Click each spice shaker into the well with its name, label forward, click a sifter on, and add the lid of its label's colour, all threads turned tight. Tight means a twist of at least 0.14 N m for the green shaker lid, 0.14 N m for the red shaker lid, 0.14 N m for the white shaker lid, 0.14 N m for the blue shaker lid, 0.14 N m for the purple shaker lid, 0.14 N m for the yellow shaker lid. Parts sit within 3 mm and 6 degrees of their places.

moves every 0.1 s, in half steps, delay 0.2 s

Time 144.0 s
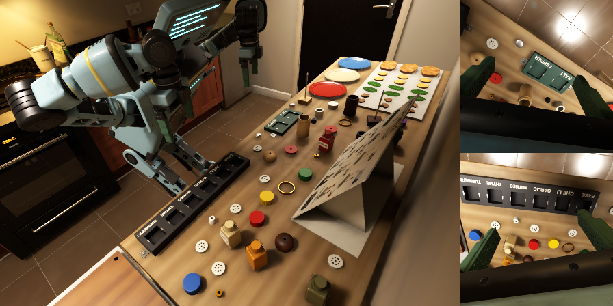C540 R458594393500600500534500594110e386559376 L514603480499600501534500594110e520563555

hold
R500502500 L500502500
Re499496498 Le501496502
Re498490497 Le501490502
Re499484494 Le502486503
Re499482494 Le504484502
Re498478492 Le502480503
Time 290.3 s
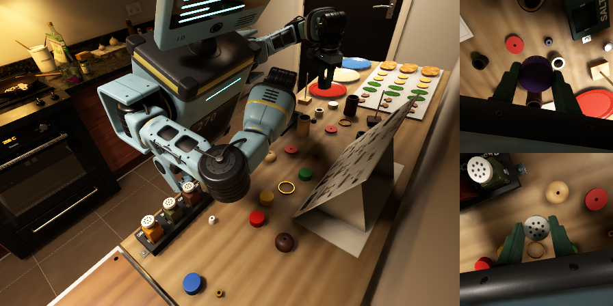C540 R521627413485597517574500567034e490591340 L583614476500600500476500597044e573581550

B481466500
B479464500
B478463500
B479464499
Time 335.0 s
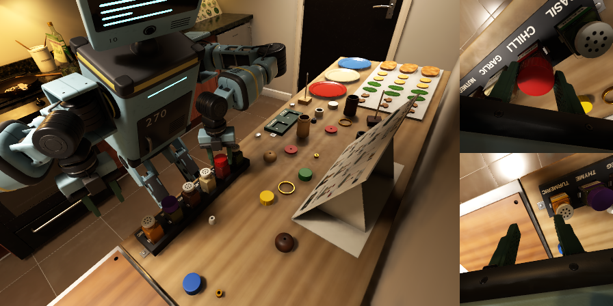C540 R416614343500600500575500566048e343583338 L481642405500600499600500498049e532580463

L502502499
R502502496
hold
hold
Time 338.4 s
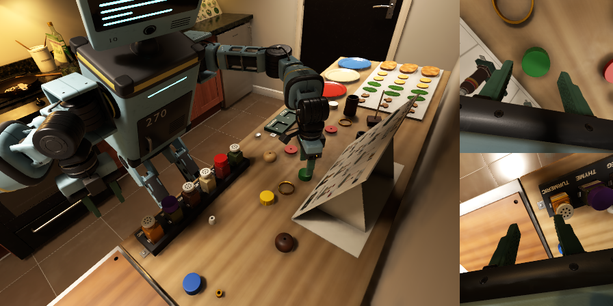C540 R417615343500600500575500566048e343583338 L552651401500600501496499600064e539586477

L500500500500500500500
hold
hold
L498518501498500501500
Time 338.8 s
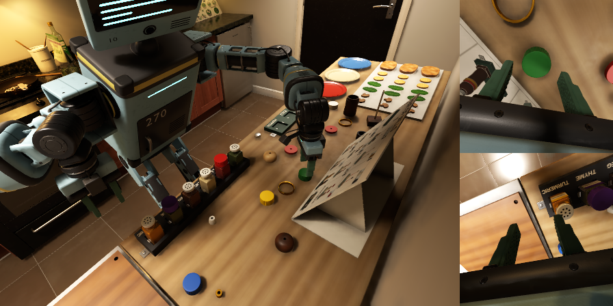C540 R417615343500600500575500566048e343583338 L552651401500600501496499600064e539586477

L498538501
L498544501
L499538498
L499522498
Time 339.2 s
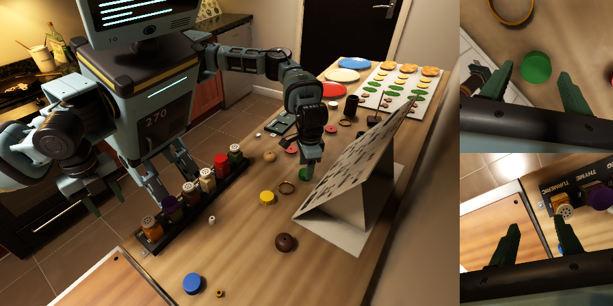C540 R417615343500600500575500566048e343583338 L552657401500600500496500600064e539588477

L500508500
hold
L500500500500500500471
hold
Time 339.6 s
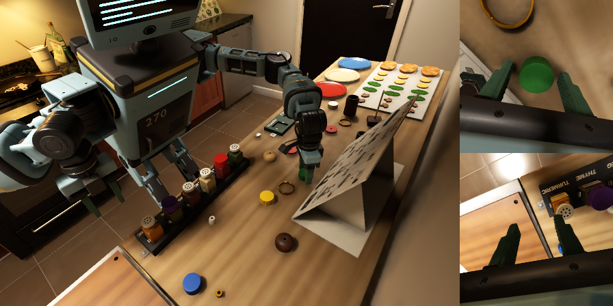C540 R417615343500600500575500566048e343583338 L552661401500600500496500600064e539591476

L500500500
hold
hold
hold
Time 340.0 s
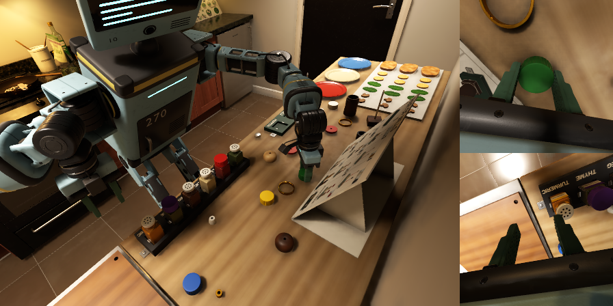C540 R417615343500600500575500566048e343583338 L552661401500600500496500600043e539591476

L497480502500496500500
L490460504500488500500
L472448508500468500500e508464514
L452446513501446502500
L442450519501430502500
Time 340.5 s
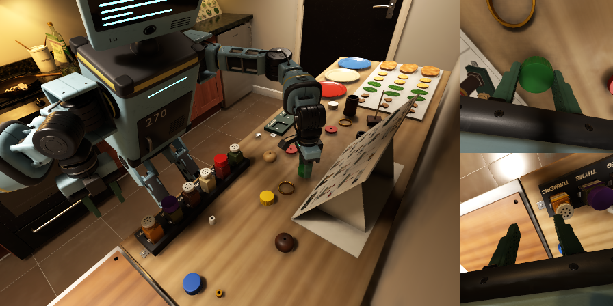C540 R417615343500600501575500566048e343583338 L550655402500600500489500599043e539589477

L435454521498420501500
L431460521499416503500
L431464521501416502500
L429466522501414502500e501472509
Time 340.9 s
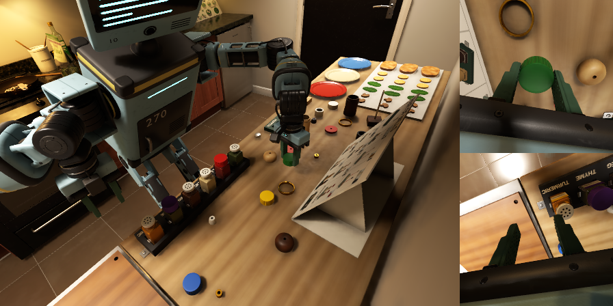C540 R417615343500600500575500566048e343583338 L537644406500600499439501579043e541582482

L429466522499412503500e499470505
L429466522499412503500e498472504
L426466522501410502500e497470502
L426468522501412502500
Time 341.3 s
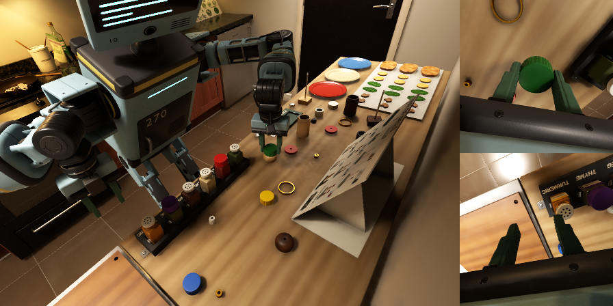C540 R417614343500600501575500566048e343583338 L521636411500600499403500526043e542576485

L426470522501412502500
L427474523501410502500e490458492
L434482522501416502500e485458488
L439492519501426502500e488468488
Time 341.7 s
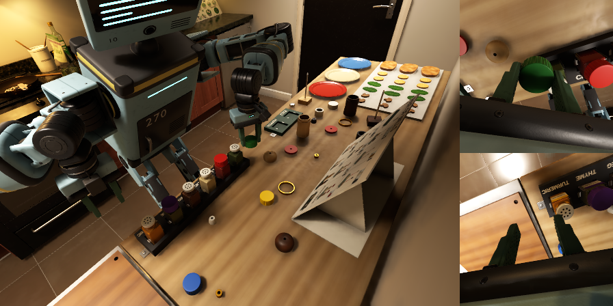C540 R417615343500600501575500566048e343583338 L505630416500600500408500461043e541570485

L456508513501446502500
L474518507500466500500
L489516505500484500500
L497508502
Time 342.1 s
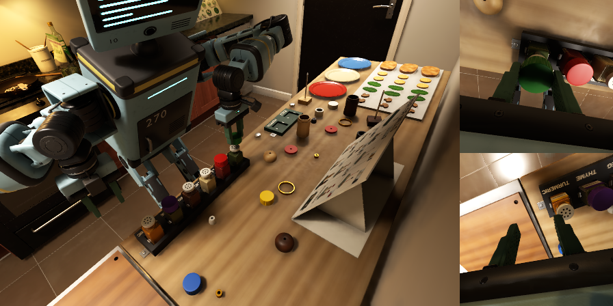C540 R416615343500600500575500566048e343583338 L494629419500600500437500423043e538563482

hold
hold
L501512497500500500508
L502524496
L502528499
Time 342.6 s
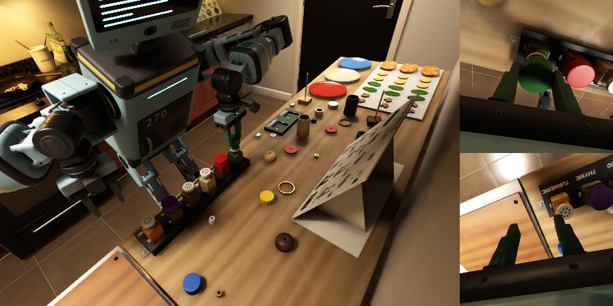C540 R417615343500600500575500566048e343583338 L493631420500600500440500420043e538563481

L501526502
L500524500
L501528502500508500500
L500516500500546500500
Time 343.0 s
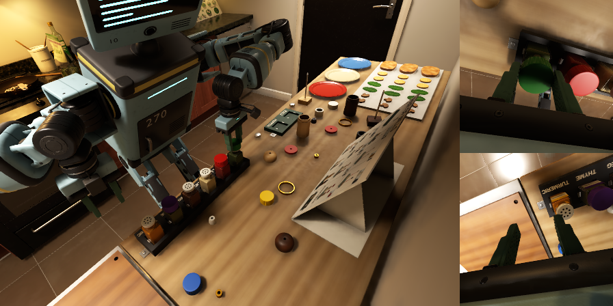C540 R417615343500600500575500566048e343583338 L493635419500600500440500420044e538566480

L500504500500586500500
L502500499500604500500e500504500
L502500499500608500500
L502500499499610498500
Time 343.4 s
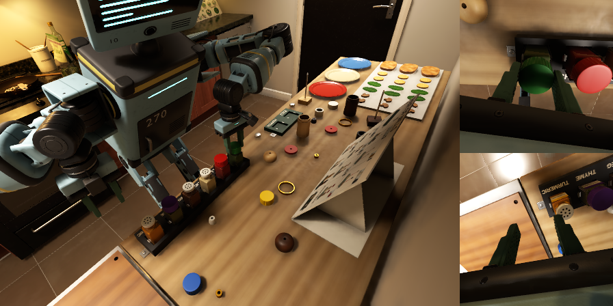C540 R417615343500600500575500566048e343583338 L493639419500600500417500445044e539569480

L500500500499610498500
L502500499501608497500
L502498499501608497500e498500497
L502498499499610498500
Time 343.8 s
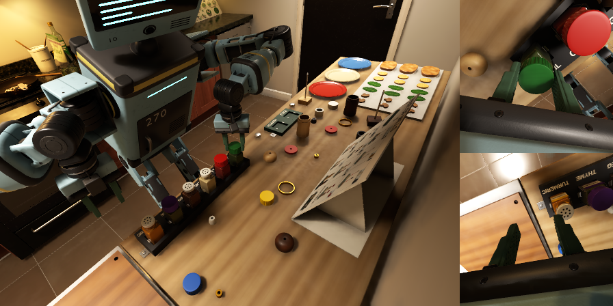C540 R416615343500600501575500566048e343583338 L493639419500600500403500523044e539571480

L502500499499610498500
L503502501499608498500
L502500499499610498500
L502500499501610497500e501504497
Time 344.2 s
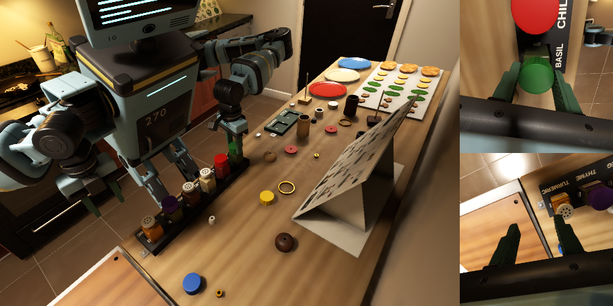C540 R416615343500600500575500566048e343582338 L493639419500600500451500587044e540573480

L502500499501608497500
L500500500500608500500e499500498
L500500500500610500500
L500500500500610500500
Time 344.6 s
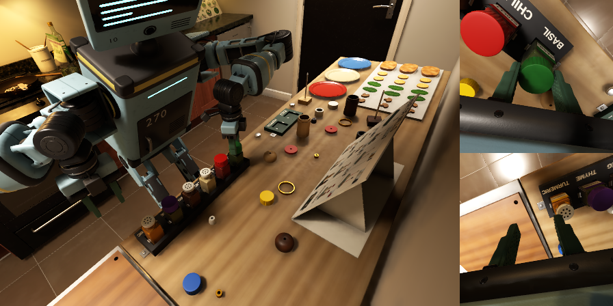C540 R416615343500600501575500566048e343583338 L493639419500600500531500595044e540575480

L500500500499608498500
L502500499501610497500
L502500499501608497500e498498497
L502500499501608497500
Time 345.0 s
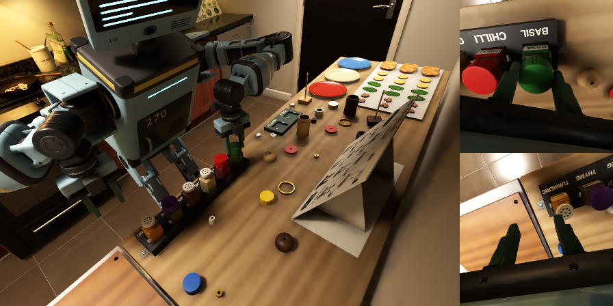C540 R417615343500600500575500566048e343583338 L493639419500600500591501542044e540576480

L503500501501602497500
L503500501501564497500
L503500501499522498500
L502498499499504498500
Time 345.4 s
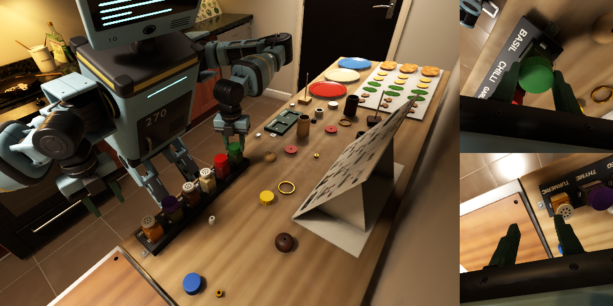C540 R416615343500600501575500566048e343583338 L493639419499600500593501464044e540577480

hold
L502498499501500497510
L502500499499500498509
hold
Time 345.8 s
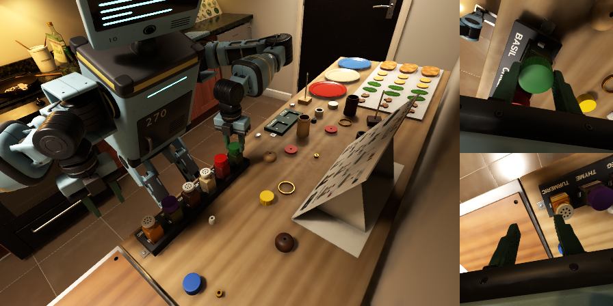C540 R417615343500600500575500566048e343583338 L493639419499600500589501455044e540577480

hold
L500500500502492499500
L500500500500456500500
L500500500500416500500e500492500
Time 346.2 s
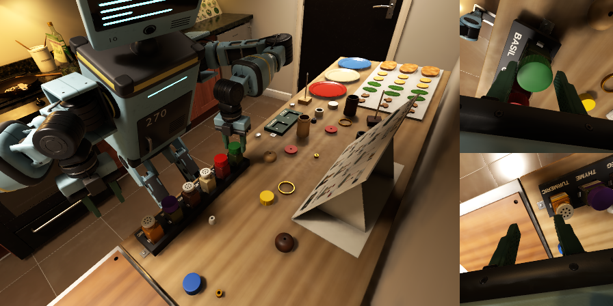C540 R417615343500600500575500566048e343583338 L494639419500600500589500455053e540577480

L498500501501400502500
L500500500500396500500
L500500500498394501500e497490499
L498500501498396501500
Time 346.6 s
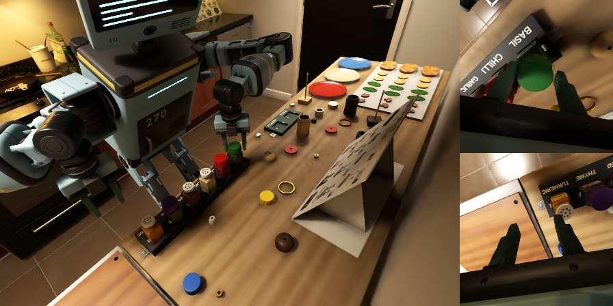C540 R417615343500600501575500566048e343583338 L494639419500600501600500505053e540576480

L500498500500396500500
L500500500501396502500
L500500500498396501500
L500500500498396501500e497488499
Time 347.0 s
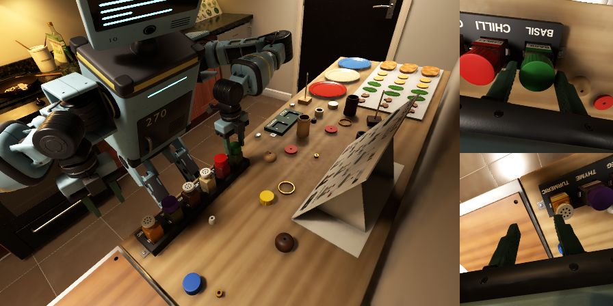C540 R417615343500600500575500566048e343583338 L493639419501600500566499575053e540575480

L500500500500398500500
L500500500500396500500
L500500500498396501500
L500500500498396501500e497490499
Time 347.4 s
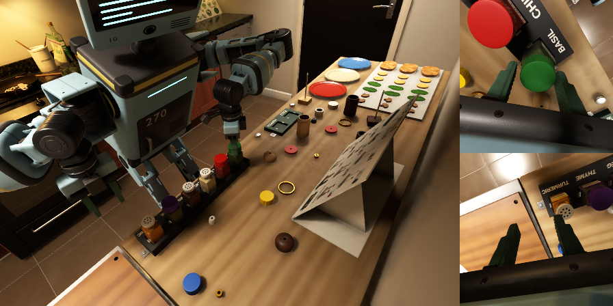C540 R417615343500600500575500566048e343583338 L493639419500600500494500600053e540573480

L500500500501396502500
L500500500501394502500
L500502500500396500500
L500500500500396500500e496486498
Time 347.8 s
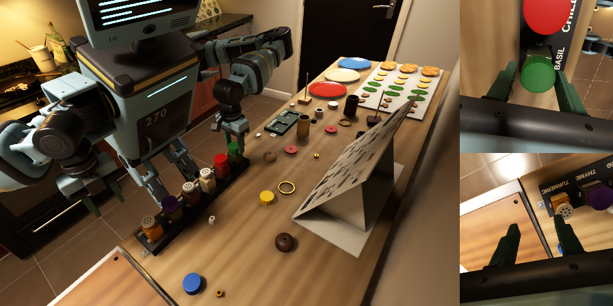C540 R417614343500600500575500566048e343582338 L493639419500600500425500566053e539572480

L500498500500396500500
L500498500500396500500
L501502502500396500500
L500500500500396500500e500492500
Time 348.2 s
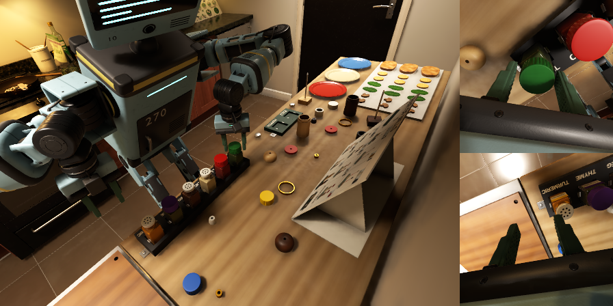C540 R417614343500600500575500566048e343582338 L493639419500600501400500493053e539570480

Re502506499 L500500500500396500500
L500500500500394500500
L502496499497396499500
L498504501500396500500
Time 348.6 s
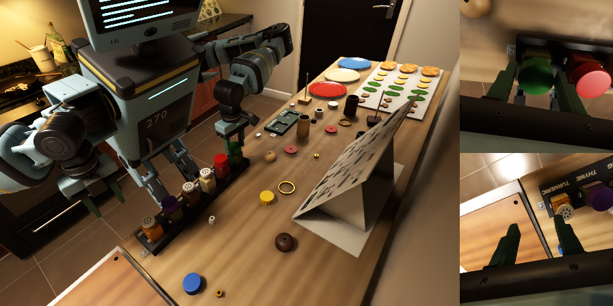C540 R417615343500600501575500566048e343584338 L493640419500600501435501424053e539568480

L500500500500396500500
L500500500501402502500e499488498
L500500500501438502500
L500500500500480500500
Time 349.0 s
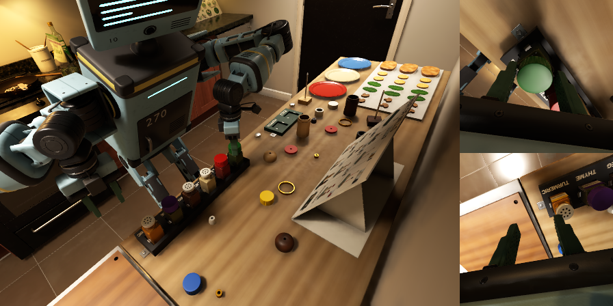C540 R417615343500600501575500566048e343583338 L494639419501600500508500400053e538566479

hold
L500500500500500500487
hold
hold
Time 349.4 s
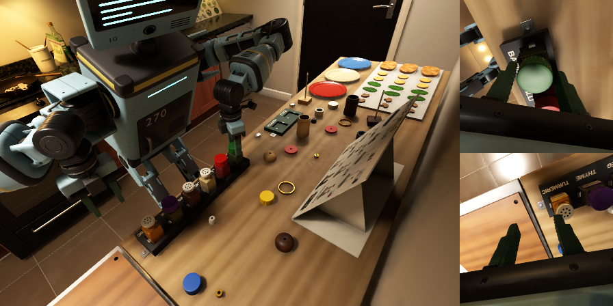C540 R417615343500600501575500566048e343583338 L493639419500600501535501406053e538565479

hold
L500498500500508500500
L500498500500546500500
L500500500499586498500
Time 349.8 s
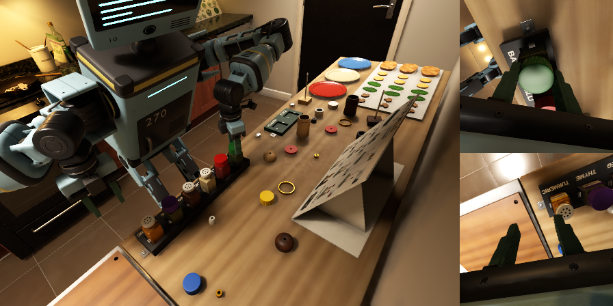C540 R417615343500600500575500566048e343583338 L493639419500600501535501406044e538565479

L500500500499604498500e503510501
L502500499500606500500
L502498499500606500500e500504500
L502498499499608498500
